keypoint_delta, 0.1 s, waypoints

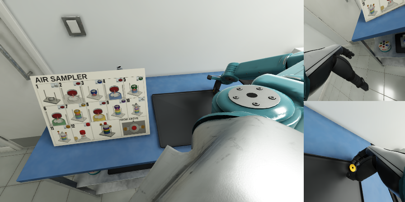R 396 485 560, 0 100 0, 44 0 90, 32, tips 15 23 124, 21 70 125, 4 71 125. L -353 469 -57, 5 100 -4, 79 -6 -61, 96, tips 15 12 123, 21 -106 124, 4 -106 125. Base. Head -53 46. Camera 1361, 0 72 70, 100 0 0

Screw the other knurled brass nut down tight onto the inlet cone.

R497500494501500504498500496t500500500i500500500m500499500 L500500501 B500500500 E503500
